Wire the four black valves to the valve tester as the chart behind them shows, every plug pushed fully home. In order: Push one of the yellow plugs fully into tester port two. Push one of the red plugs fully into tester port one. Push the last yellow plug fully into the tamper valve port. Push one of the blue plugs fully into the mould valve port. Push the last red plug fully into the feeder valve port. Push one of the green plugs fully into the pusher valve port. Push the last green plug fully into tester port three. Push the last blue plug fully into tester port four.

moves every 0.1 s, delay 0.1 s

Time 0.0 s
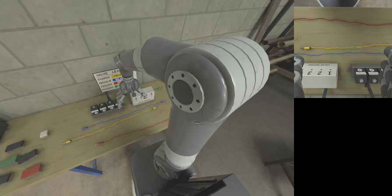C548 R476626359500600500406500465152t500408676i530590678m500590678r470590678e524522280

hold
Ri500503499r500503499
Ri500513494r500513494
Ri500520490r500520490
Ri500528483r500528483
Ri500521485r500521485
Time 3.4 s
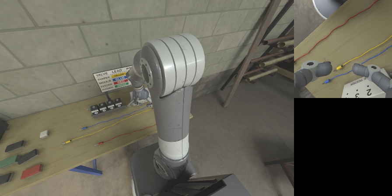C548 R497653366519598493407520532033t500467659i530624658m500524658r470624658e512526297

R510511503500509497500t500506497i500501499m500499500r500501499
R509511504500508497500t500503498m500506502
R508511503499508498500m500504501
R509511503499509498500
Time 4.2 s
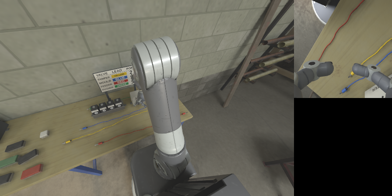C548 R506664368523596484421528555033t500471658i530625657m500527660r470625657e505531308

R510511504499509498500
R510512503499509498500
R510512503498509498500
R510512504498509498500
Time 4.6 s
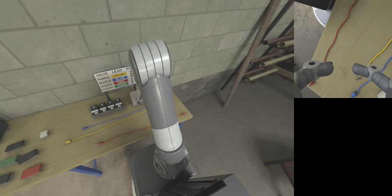C548 R510669370523595478430532564033t500471658i530625657m500527660r470625657e502534314

R510513504498508498500
R510513503498509498500
R511513504499509498500
R511513504499509498500
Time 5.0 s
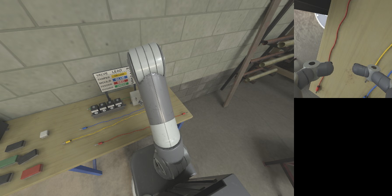C548 R514674371523593472441536572033t500471658i530625657m500527660r470625657e500539321

R511512503498509499500
R510512504498508499500
R510513504498508499500
R511513504498509499500
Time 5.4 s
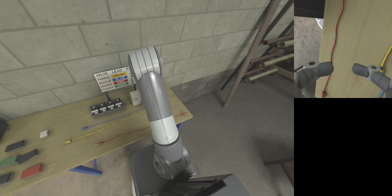C548 R519680373520592466452539578033t500471658i530625657m500527660r470625657e500544329

R509510503498507499500
R506507502499505499500e497508508
R504505501500503499500e496506505
R504505501499503500500
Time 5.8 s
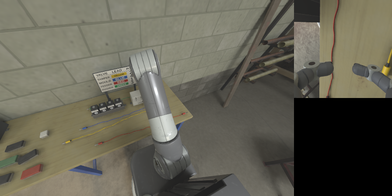C548 R522684374519591463459542581033t500471658i530625657m500527660r470625657e499548333

R503503501
R502502500500501500500
R500500500
hold
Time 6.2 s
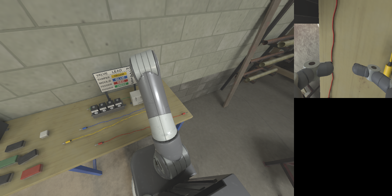C548 R523685374518591462461542582033t500471658i530625657m500527660r470625657e499549335

hold
hold
R500506499
R500513499
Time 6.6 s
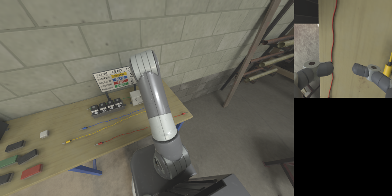C548 R523686374518591462461542582033t500471658i530625657m500527660r470625657e499549335

R501517498
R503517494
R507511484
R511503477
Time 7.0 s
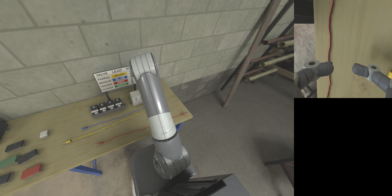C548 R524692370518590461461543582033t500471658i530625657m500527660r470625657e499552337

R513499474
R513499474
R511496476
R509490481
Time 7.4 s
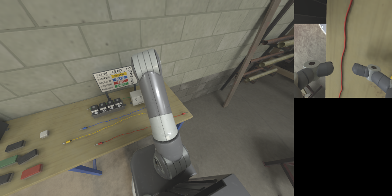C548 R530691359518591462461542582033t500471658i530625657m500527660r470625657e502547333

R505479493502502500500
R500473506505503501500
R497486517509506501500
R495504524513508502500
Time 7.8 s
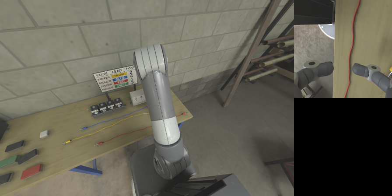C548 R530683361515594469465534587033t500471658i530625657m500527660r470625657e505540325

R495513527514509502500
R495514527515510501500
R495514526515510500500
R494515526515509500500
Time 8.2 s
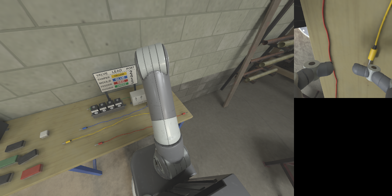C548 R528689373510599488478514597033t500471658i530625657m500527660r470625657e505541326

R494515525515509500500
R495513522514509499500
R496509517511507499500
R497506511507504499500
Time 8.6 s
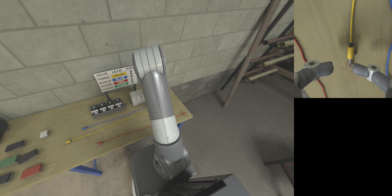C548 R526695383511599505491496599033t500471658i530625657m500527660r470625657e503543328

R498503505
hold
R500500500501500500500
R500500500
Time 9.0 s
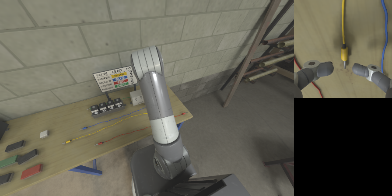C548 R525696384512599508492493599033t500471658i530625657m500527660r470625657e502543329

hold
R499502500t500504500m500496500
R496511502500497500500t500505500m500495500
R494520503500494500500m500495500
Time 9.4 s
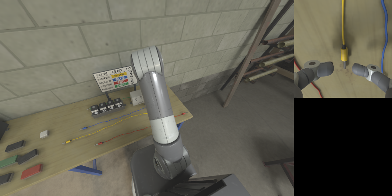C548 R524698385512599509490493599028t500473657i530625657m500525660r470625657e502544330

R495524503500494500500t500503500m500495500
R496522502500495500500t500502500m500495500
R497515501t500503500m500495500
R499508500t500503500m500495500
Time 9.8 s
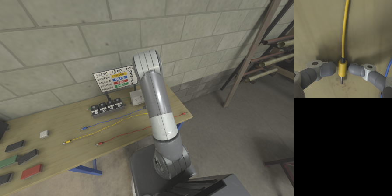C548 R523706385511599509483493598019t500477656i530625657m500519660r470625657e502550336

R499506501m500495500
Rt500502502m500495500
Rm500496501
Rt500498502m500500501
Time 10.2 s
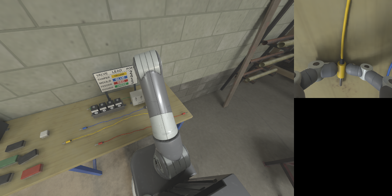C548 R523706386511599509483493598012t500479656i530625657m500514660r470625657e502550337

Rt500503499i500496503m500491495r500496503
R500505501t500509496i500493506m500482489r500493506
R500501501t500514494i500493506m500477485r500493506
R500496501i500492506r500492506
R500489501t500515494i500492506m500477486r500492506
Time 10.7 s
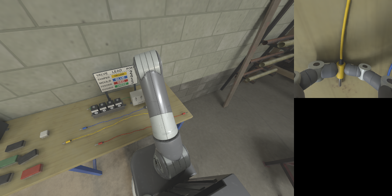C548 R523706386511599509483493598008t500480655i530618663m500512658r470618663e502549336

R500482500i500492506r500492506
R500480499i500492505r500492505e497488485
R500481499i500492505m500476484r500492505e497489486
R500488500i500492505r500492505e498494491
